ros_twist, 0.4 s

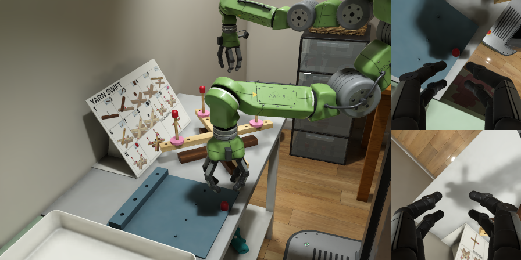R 556 -332 190, 0 0 -100, -72 70 0, 45, tips 19 -30 147, 18 30 147, -18 30 146, -18 -30 146. L 367 341 113, 0 0 -100, -89 -46 0, 32, tips 19 24 147, 18 -24 147, -18 -24 147, -18 24 147. Base. Camera 143 1050 703, 34 -80 -49, -93 -36 -5

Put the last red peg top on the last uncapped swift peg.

right_twist: {linear: {x: 0.000, y: 0.000, z: 0.000}, angular: {x: 0.00, y: 0.00, z: 0.00}}
right_gripper: {position: 0.045}
right_thumb: {thumb_x: 0.000, thumb_y: 0.000, thumb_z: 0.000}
right_index: {index_x: 0.000, index_y: 0.000, index_z: 0.000}
right_middle: {middle_x: 0.000, middle_y: 0.000, middle_z: 0.000}
right_ring: {ring_x: 0.000, ring_y: 0.000, ring_z: 0.000}
left_twist: {linear: {x: 0.003, y: 0.001, z: -0.132}, angular: {x: 0.01, y: 0.00, z: -0.12}}
left_gripper: {position: 0.032}
left_thumb: {thumb_x: 0.000, thumb_y: 0.000, thumb_z: 0.000}
left_index: {index_x: 0.000, index_y: 0.000, index_z: 0.000}
left_middle: {middle_x: 0.000, middle_y: 0.000, middle_z: 0.000}
left_ring: {ring_x: 0.000, ring_y: 0.000, ring_z: 0.000}
cmd_vel: {linear: {x: 0.000, y: 0.000}, angular: {z: 0.000}}
